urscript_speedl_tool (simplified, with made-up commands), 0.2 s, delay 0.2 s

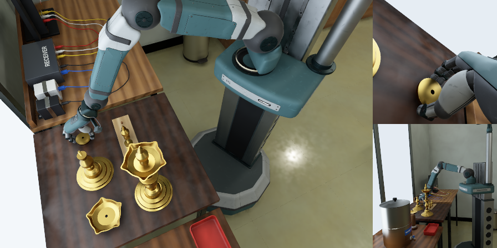R -404 840 493, 0 100 0, -99 0 -16, 54, tips 15 11 124, 21 79 125, 4 80 125. Base. Camera 855, 1 83 56, 100 -1 0

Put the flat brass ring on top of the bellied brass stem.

speedl(in_tool([0.000, 0.000, -0.035, 0.00, 0.00, 0.00]), a=5)
rq_move(160)
set_thumb([0.000, 0.000, 0.000])
set_index([0.000, 0.000, 0.000])
set_middle([0.000, 0.000, 0.000])
set_base([0.000, 0.000, 0.00])
